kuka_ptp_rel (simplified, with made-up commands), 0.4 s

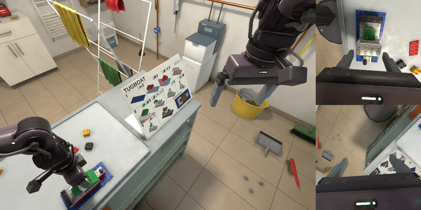R joints -14 141 41 121 -72 49 155, 387 -217 424, 0 0 -100, 0 100 0, 110. L joints 92 74 -117 130 -70 -16 97, 311 278 106, 0 0 -100, 73 69 0, 76. Torso joints 854. Base. Camera 134 -2 703, 66 -3 -75, -4 -100 0

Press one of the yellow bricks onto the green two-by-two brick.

R: PTP_REL {A1 -0.12, A2 0.30, A3 -0.12, A4 -0.34, A5 0.14, A6 0.12, A7 -0.12}
L: PTP_REL {A1 7.25, A2 -2.64, A3 2.41, A4 -8.40, A5 -4.71, A6 9.72, A7 -10.44}
